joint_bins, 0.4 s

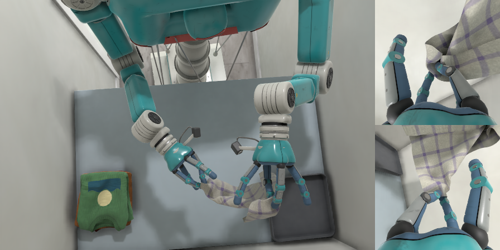R joints 12 -6 -9 112 36 -42 37, 533 -63 1106, 80 60 -1, 56 -75 35, 0, tips 0 3 122, 76 0 121, 0 8 126, -75 0 122. L joints 51 12 -27 113 -10 -76 45, 582 64 1288, 98 -19 -8, -10 -12 -99, 0, tips 0 3 125, 75 0 122, 0 -9 125, -76 0 122. Torso joints 553. Base. Camera 482 -100 1932, -13 2 -99, 16 99 0

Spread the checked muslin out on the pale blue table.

138 123 133 153 82 96 135 0 128 128 128 128 128 128 128 128 128 128 128 128 120 127 133 123 131 135 134 0 128 128 128 128 128 128 128 128 128 128 128 128 128 128 128 128
